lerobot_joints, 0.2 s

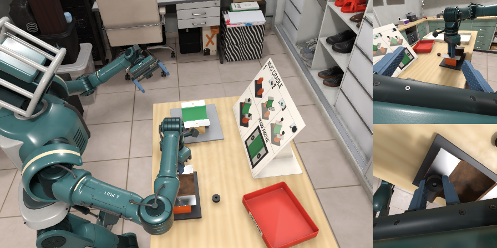R joints 83 49 -80 113 -93 96 40, 418 -192 89, -1 0 -100, 39 -92 0, 29. L joints 39 44 -19 104 124 -64 110, 467 124 265, 11 -99 -7, -94 -8 -33, 110. Torso joints 379. Base. Camera 207 -893 997, 25 68 -69, 91 -41 -6
{"right_j1.pos": 82.5, "right_j2.pos": 48.7, "right_j3.pos": -80.4, "right_j4.pos": 112.5, "right_j5.pos": -92.7, "right_j6.pos": 96.0, "right_j7.pos": 40.3, "right_grip.pos": 26, "left_j1.pos": 38.6, "left_j2.pos": 43.6, "left_j3.pos": -19.3, "left_j4.pos": 104.2, "left_j5.pos": 123.9, "left_j6.pos": -63.7, "left_j7.pos": 110.3, "left_grip.pos": 100, "t1.pos": 379.2, "forward.pos": 0.0, "left.pos": 0.0, "turn_left.pos": 0.0}

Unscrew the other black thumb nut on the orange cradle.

{"right_j1.pos": 82.3, "right_j2.pos": 48.8, "right_j3.pos": -80.1, "right_j4.pos": 112.7, "right_j5.pos": -92.9, "right_j6.pos": 95.4, "right_j7.pos": 10.4, "right_grip.pos": 0, "left_j1.pos": 38.5, "left_j2.pos": 43.6, "left_j3.pos": -19.3, "left_j4.pos": 104.1, "left_j5.pos": 124.0, "left_j6.pos": -63.7, "left_j7.pos": 110.1, "left_grip.pos": 100, "t1.pos": 379.4, "forward.pos": -0.1, "left.pos": 0.3, "turn_left.pos": 0.0}
